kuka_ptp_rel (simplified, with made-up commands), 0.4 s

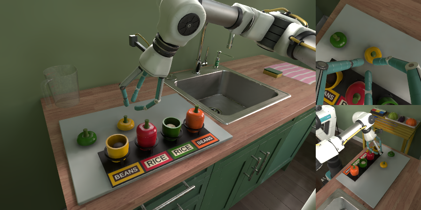R joints 101 21 -80 105 -101 85 -7, 516 112 136, 38 23 -90, 7 -97 -22, 22, tips 0 -18 199, 15 8 199, -15 8 199. Torso joints 322. Camera 54 297 444, 73 -43 -53, -48 -88 6

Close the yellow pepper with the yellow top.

PTP_REL {A1 -2.55, A2 -0.14, A3 -1.58, A4 -2.36, A5 -3.59, A6 -3.27, A7 -1.75}
GRIP(21.5)
